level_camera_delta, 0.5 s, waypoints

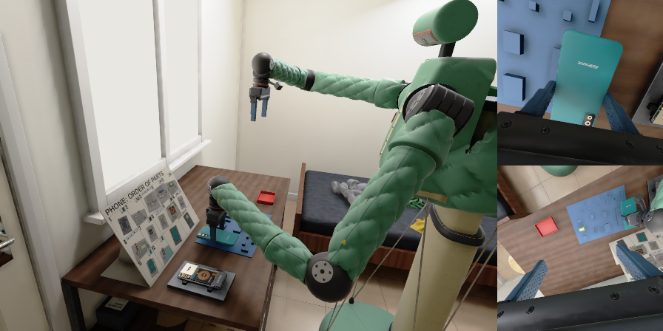R 57 217 1156, 0 100 0, -41 0 -91, 110. L -84 656 921, 0 100 0, -30 1 -95, 76. Camera 720, 2 36 93, 100 -6 0

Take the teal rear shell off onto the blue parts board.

R500500500500500500500 L506531537500501500483
